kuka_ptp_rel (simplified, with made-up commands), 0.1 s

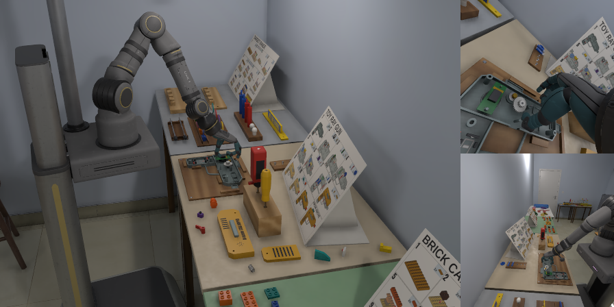R joints -42 43 -41 133 -11 -18 53, 438 -30 65, 0 0 -100, 91 -41 0, 35, tips 14 9 100, 14 74 103, 4 39 81. Torso joints 584. Base. Camera -127 -1506 901, 32 83 -46, 93 -37 -1

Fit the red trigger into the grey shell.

GRIP(80.6)
SET_thumb({thumb_x -0.3, thumb_y -2.0, thumb_z -0.4})
SET_middle({middle_x 0.5, middle_y 8.2, middle_z 0.7})
